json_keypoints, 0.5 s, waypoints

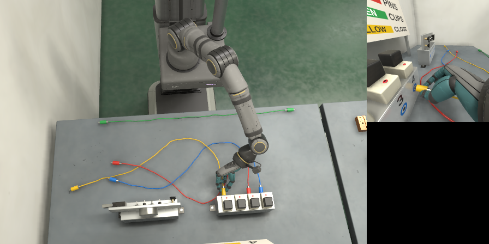R 635 109 49, 72 -9 -69, -12 -99 0, 1, tips 11 30 103, 13 50 105, 6 38 53. Base. Camera 853 -57 1282, -37 3 -93, 7 100 0
{"arm": {"points": [548.4, 120.0, 131.6, 636.2, 119.9, 49.1, 633.5, 98.6, 49.1], "thumb": [11.2, 29.9, 103.4], "index": [13.3, 50.4, 104.9], "middle": [5.8, 37.7, 52.6]}, "base": [0.0, 0.0, 0.000]}

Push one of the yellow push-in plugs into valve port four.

{"arm": {"points": [556.9, 119.4, 131.7, 644.7, 118.8, 49.2, 642.2, 98.4, 49.3], "thumb": [17.4, 58.5, 88.7], "index": [19.4, 21.4, 88.8]}, "base": [0.0, -0.2, 0.000]}
